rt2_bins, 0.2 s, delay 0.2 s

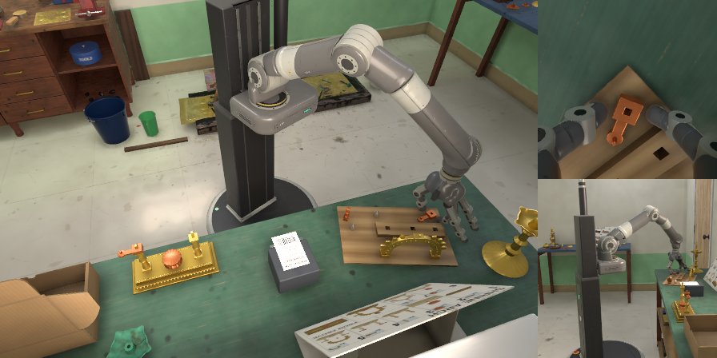R 691 167 32, 0 5 -100, 100 4 0, 40, tips 0 -33 176, 30 124 157, 0 31 178, -30 122 159. Base. Camera 911 -705 960, -53 44 -72, 64 77 -1

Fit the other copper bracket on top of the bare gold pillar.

0 128 128 128 128 128 128 222 128 128 128 128 128 128 128 128 128 128 128 128 128 128 128
